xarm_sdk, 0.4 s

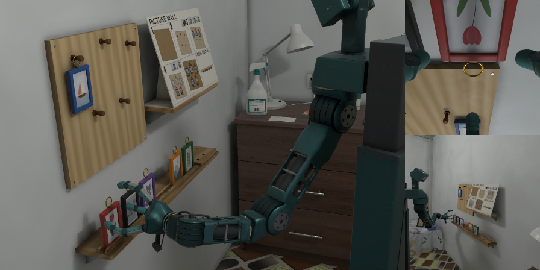R 392 533 885, 89 42 17, -45 75 49, 107, tips 0 -62 152, 54 31 152, -53 30 152. Base. Camera -629 1132 1473, 71 -63 -32, -67 -74 -4
arm.set_servo_cartesian([392.4, 533.1, 884.5, 70.9, 58.6, 98.7])
arm.set_gripper_position(613)
arm.move_thumb(0.0, -62.0, 152.4)
arm.move_index(53.8, 31.1, 152.4)
arm.move_middle(-52.6, 30.3, 152.3)
base.move(0.0, 0.0, 0.0)

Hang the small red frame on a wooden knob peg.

arm.set_servo_cartesian([409.6, 543.7, 886.0, 71.1, 58.7, 98.9])
arm.set_gripper_position(615)
arm.move_thumb(0.0, -61.8, 152.4)
arm.move_index(53.2, 31.4, 152.4)
arm.move_middle(-52.9, 30.5, 152.3)
